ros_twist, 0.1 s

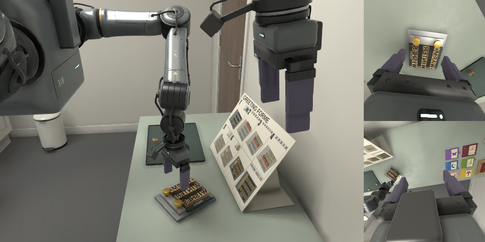R 512 -358 532, 15 -1 -99, -1 -100 1, 94. L 357 6 126, 1 0 -100, -49 87 0, 94. Base. Camera 348 -714 697, 4 89 -45, 100 -6 -2

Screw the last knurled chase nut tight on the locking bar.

right_twist: {linear: {x: 0.000, y: 0.000, z: 0.000}, angular: {x: 0.00, y: 0.00, z: 0.00}}
right_gripper: {position: 0.094}
left_twist: {linear: {x: -0.007, y: 0.054, z: 0.095}, angular: {x: -0.01, y: 0.03, z: 0.81}}
left_gripper: {position: 0.094}
cmd_vel: {linear: {x: 0.000, y: 0.000}, angular: {z: 0.00}}
